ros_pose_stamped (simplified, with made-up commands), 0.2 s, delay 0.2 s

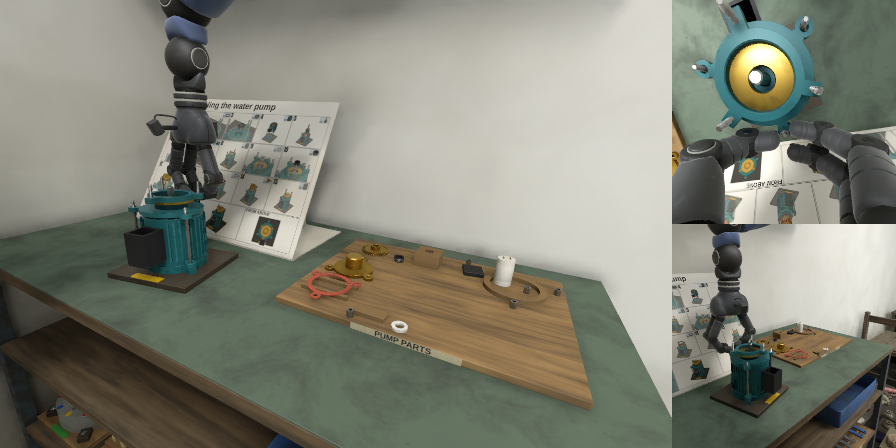R 749 -70 129, 0 0 -100, 46 89 0, 9, tips 0 -16 159, 15 15 160, -15 15 160. Base. Camera 141 -498 303, 93 20 -30, 22 -97 4
pose: {position: {x: 0.7486, y: -0.0705, z: 0.1288}, orientation: {x: -0.236, y: -0.972, z: -0.001, w: 0.002}}
gripper: {position: 0.0089}
thumb: {thumb_x: 0.0000, thumb_y: -0.0162, thumb_z: 0.1588}
index: {index_x: 0.0152, index_y: 0.0155, index_z: 0.1601}
middle: {middle_x: -0.0152, middle_y: 0.0149, middle_z: 0.1601}
base: {forward: 0.0000, left: 0.0000, turn_left: 0.000}

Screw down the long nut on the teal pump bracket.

pose: {position: {x: 0.7500, y: -0.0654, z: 0.1288}, orientation: {x: 0.102, y: -0.995, z: -0.001, w: 0.002}}
gripper: {position: 0.0012}
thumb: {thumb_x: 0.0000, thumb_y: -0.0112, thumb_z: 0.1588}
index: {index_x: 0.0152, index_y: 0.0105, index_z: 0.1601}
middle: {middle_x: -0.0152, middle_y: 0.0099, middle_z: 0.1601}
base: {forward: -0.0001, left: 0.0000, turn_left: 0.000}
